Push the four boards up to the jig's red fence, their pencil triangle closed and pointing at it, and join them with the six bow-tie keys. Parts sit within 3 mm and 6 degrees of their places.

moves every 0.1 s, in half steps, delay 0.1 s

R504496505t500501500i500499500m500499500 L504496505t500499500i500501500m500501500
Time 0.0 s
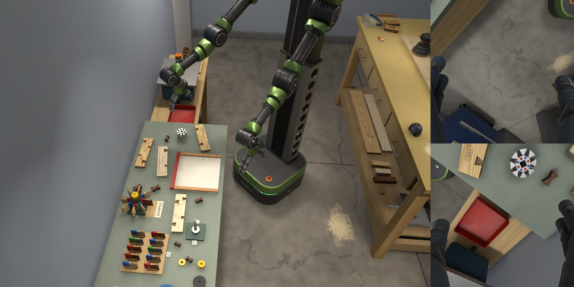C547 R456841647500600500423500436126t500425646i512574647m488574647e504755689 L553852545500600500577500564126t500575645i512426647m488426647e589760596

R507508510499500502500t500509500i500491500m500491500 L497496498491500506500t500491500i500509500m500509500
R512526518497498505500t500512500i500488500m500488500 L490498486480500515500t500488500i500512500m500512500
R519546528494496508500t500511500i500489500m500489500 L488498482469502522500t500489500i500511500m500511500
R524556535495496511500t500510499i500490499m500490499 L500484490464508526500t500489500i500511500m500511500
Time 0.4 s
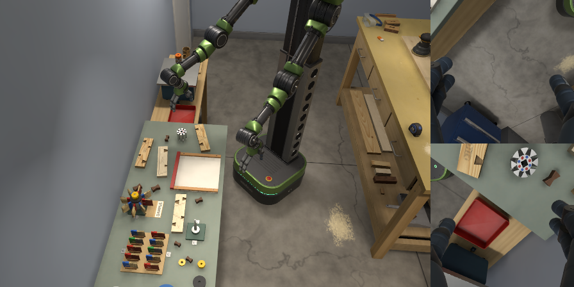C547 R457844648499600499424498436112t500435646i512564647m488564647e506757690 L552852543495600493577508564113t500566646i512436647m488436647e591764599

R528562540495494511500t500511500i500489500m500489500 L514472500464512526500t500489500i500511500m500511500
R530564544495494511500t500511500i500489500m500489500 L525462510465514525500t500489500i500511500m500511500
R536572550494494513500t500512500i500488500m500488500 L538460515468518521500t500489500i500511500m500511500
R555588571491492516500t500501500i500499500m500499500 L568460529471532514500t500493500i500503500m500503500
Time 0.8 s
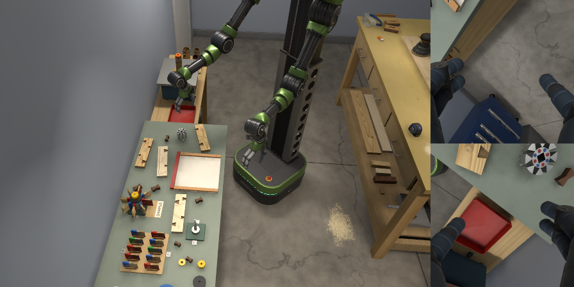C547 R461855654492600496426491433088t500447646i512552647m488552647e514770698 L553847542479594474578533554088t500553646i512448647m488448647e603781614

R577600596491488520500t500511500i500492500m500492500 L599466541477546501500t500490500i500508500m500508500
R599594619491486523500t500504500i500496500m500496500 L622480550488556486500t500497500i500504500m500504500
R613572632490486525500 L631492554499558474500t500497500i500504500m500504500
R622544636490486525500t500507499i500494499m500494499 L630502555506556467500t500492499i500506500m500506500
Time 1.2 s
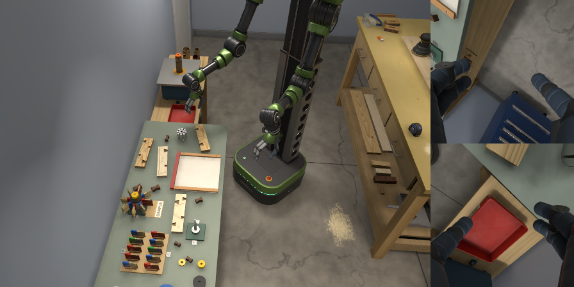C547 R474871671481598489433479429073t500455646i512545647m488545647e533787714 L570842548471591470589537527073t500545646i512455647m488455647e618791631

R626516636491484526500t500500499i500499500m500499500 L626502558513552465500t500500499i500501500m500501500
R628488635491484526500 L625500559515548464500t500501500
R624464630493484524500t500497500 L620496563518544464500
R613444617495486521500 L611494564520538468500
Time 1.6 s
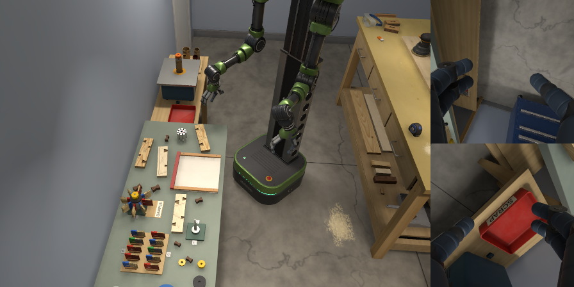C547 R496874694468593481444466425070t500456645i512543647m488543647e565796741 L593842559483597484598517498070t500544645i512457647m488457647e627795641

R595436597496488519500 L598494562521530471500
R571442570498492513500 L575500553518520478500
R545458544499496509500 L551506539514512483500
R521478522499498504500 L525508520
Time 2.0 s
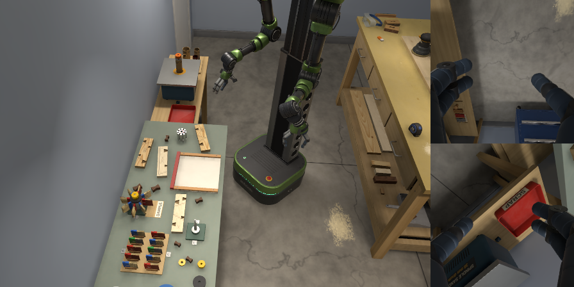C547 R511863710460589477453458422071t500455645i512543647m488543647e590790761 L610842569497600497598503482071t500545646i512456647m488456647e632796650

hold
hold
hold
L500498503
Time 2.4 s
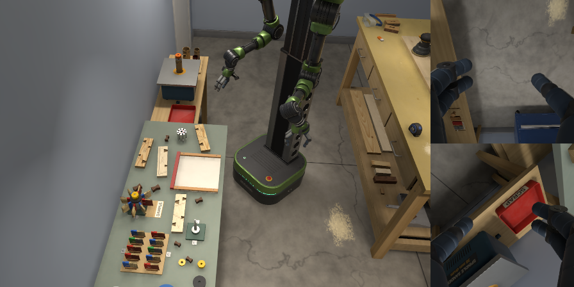C547 R513862712459588476454457422071t500455645i512543647m488543647e594787764 L611843571500600500598500481071t500545646i512456647m488456647e632796651

hold
hold
hold
R502500504
hold
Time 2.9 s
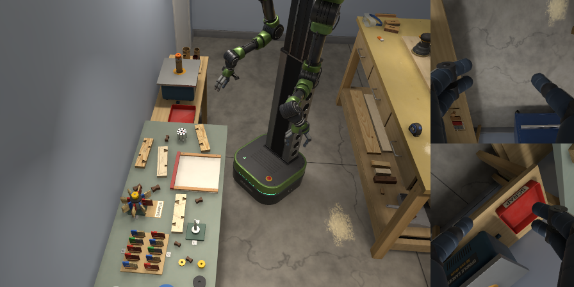C547 R513862712459588476454458422071t500455645i512543647m488543647e594787764 L611843571500600500598500481071t500545646i512456647m488456647e632796651

hold
R502498501
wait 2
B501502499
B503507495
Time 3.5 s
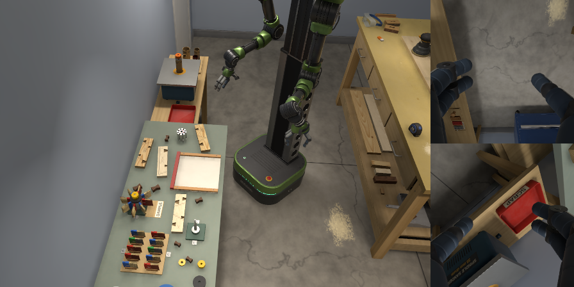C547 R513862712459588476454458422071t500455645i512543647m488543647e595787764 L611843571500600500598500481071t500545646i512456647m488456647e632796651

B507513490
B511519485
B514525481
B517531477
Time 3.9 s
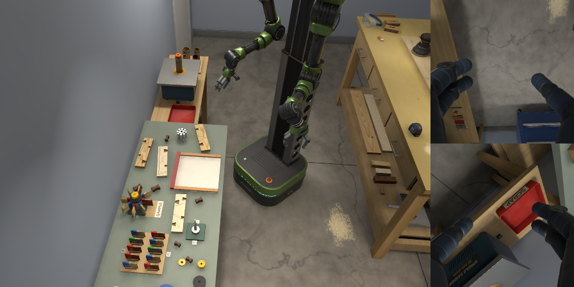C547 R514862711458588477452457423071t500455645i512543647m488543647e597787759 L609842567500600500598500478071t500545646i512456647m488456647e632796646

B520537473
B523541469
B526546466
B529550462
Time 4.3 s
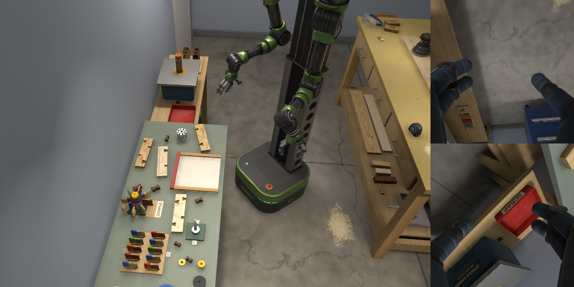C547 R518862701457588480446457427071t500455645i512543647m488543647e604787743 L601843550500600500596500471071t500545646i512456647m488456647e630796628

B531554459
B533556457
B534559455
B536562453
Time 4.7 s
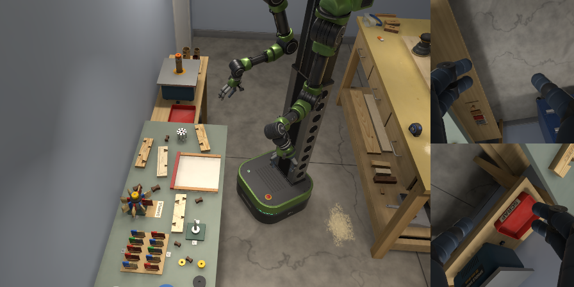C547 R521862687455588486438457434071t500455645i512543647m488543647e612787719 L586843528500600500592500460071t500545646i512456647m488456647e624796601

B537564452
B538564451
B538564450
B538565450
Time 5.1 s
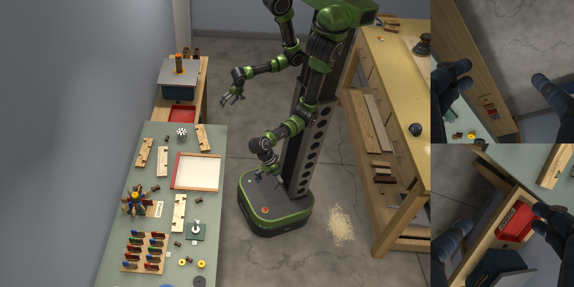C547 R523861670453588492430457443071t500455645i512543647m488543647e617787689 L565843503500600500585500447071t500545646i512456647m488456647e613796570

B537564451
B536563453
B535561454
B534559456
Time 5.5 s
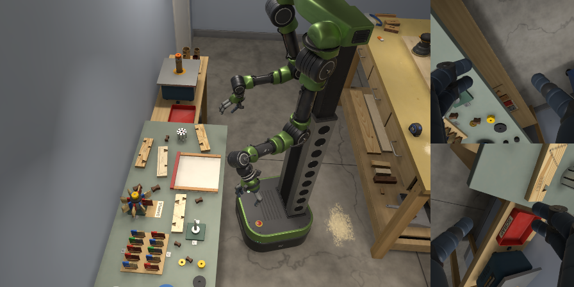C547 R523861652453588499422458454071t500455645i512543647m488543647e619787658 L540843481500600500577500436071t500545646i512456647m488456647e597796541

B532555457
B530552460
B528548463
B525544467
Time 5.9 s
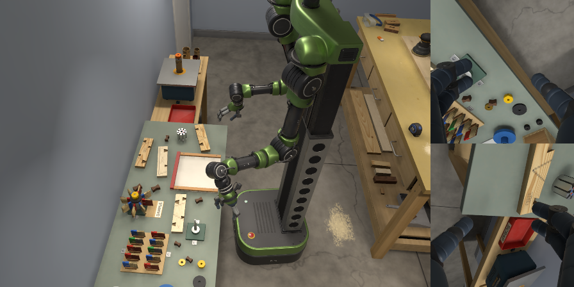C547 R520861637453588505417458464071t500455645i512543647m488543647e616787631 L516843465500600500568500427071t500545646i512456647m488456647e580796517

B522539471
B519534475
B515528479
B512522483
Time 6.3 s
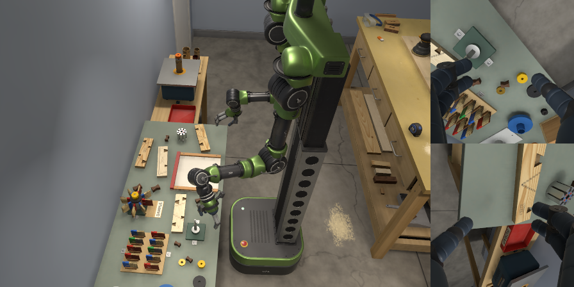C547 R517862626454588509414458472071t500455645i512543647m488543647e612787611 L497843455500600500561500421071t500545646i512456647m488456647e566796502

B509516487
B506510492
hold
hold
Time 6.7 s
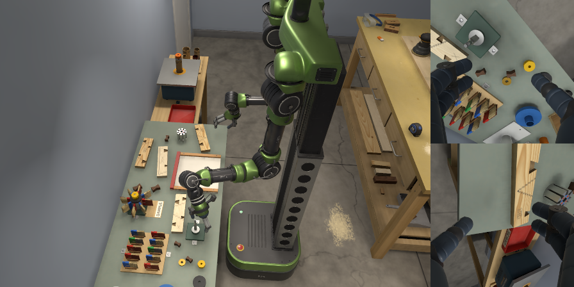C547 R515861622454588511413458475071t500455645i512543647m488543647e610787603 L489843452500600500558500418071t500545646i512456647m488456647e560796496

hold
R502500502
hold
hold
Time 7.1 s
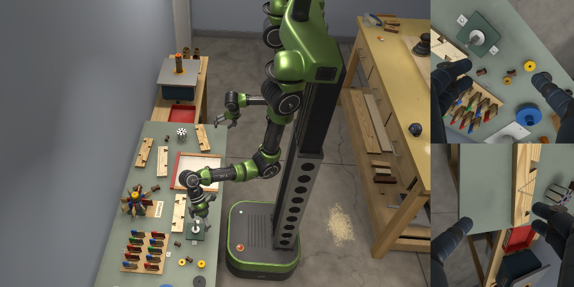C547 R516862622454588511413457475071t500455645i512543647m488543647e610787603 L489843453500600500558500418071t500545646i512456647m488456647e560796496

R476512501
R448524505500500498500
R415540512493500479500
R395548515488500455500
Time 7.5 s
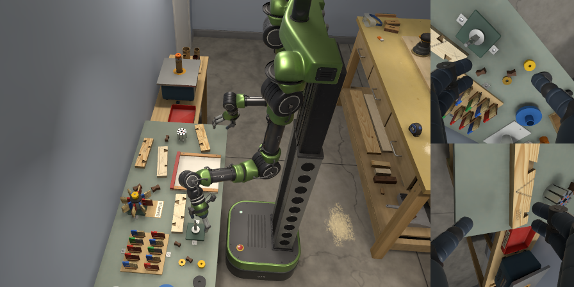C547 R512863622454588511413458475071t500455645i512543647m488543647e606789604 L489843452500600500558500418071t500545646i512456647m488456647e560796496

R381552517484500446500
R385552516486502447500
R413546511490502459500
R444536506494500471500
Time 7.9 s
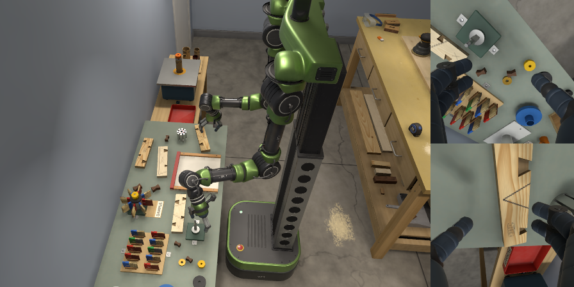C547 R493873625480598504404481478071t500455645i512543647m488543647e571796607 L489843452500600500558500418071t500545646i512456647m488456647e560796496

R476522503496500484500
hold
hold
hold
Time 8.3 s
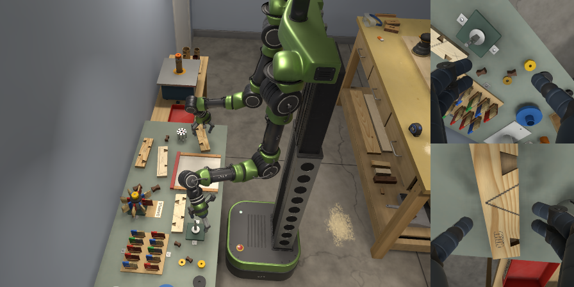C547 R486878626493600501403494478071t500455645i512543647m488543647e554794610 L489843452500600500558500418071t500545646i512456647m488456647e560796496

R500500500500500500500
hold
hold
R500522500499500494500t500501500
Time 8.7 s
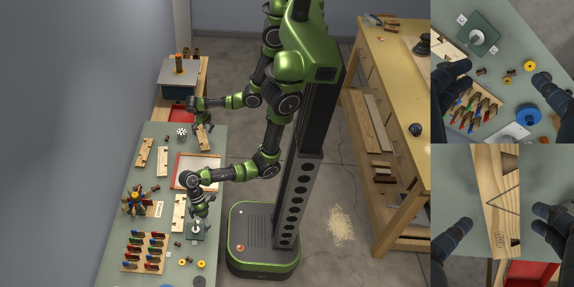C547 R486878626493600501403493478071t500455645i512543647m488543647e554794610 L489843452500600500558500418071t500545646i512456647m488456647e560796496

R498544502497500490500t500505500i500497500m500497500
R498558502t500502500i500498500m500498500
R498552502t500505500i500496500m500496500
R500536500500500498500t500499500i500499500m500499500
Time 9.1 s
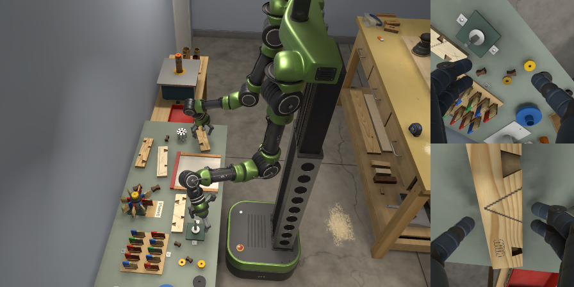C547 R485884626497600500402497479067t500458645i512542647m488542647e548793611 L489843452500600500558500418071t500545646i512456647m488456647e560796496

R502518500t500504500i500496500m500496500
Rt500505500i500490500m500490500
Ri500490500m500490500
Rt500505500i500495500m500495500
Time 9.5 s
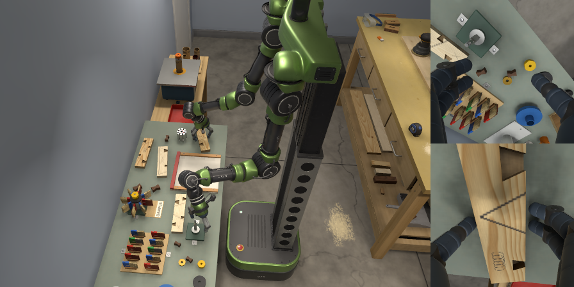C547 R485889626498600499402498479060t500461645i512538647m488538647e544792611 L489843452500600500558500418071t500545646i512456647m488456647e560796496

Rt500505501i500496500
Rt500507499i500495499m500495499
Rt500513497i500489497m500489497
Rt500519495i500484496m500484496
hold
Ri500484497m500484497
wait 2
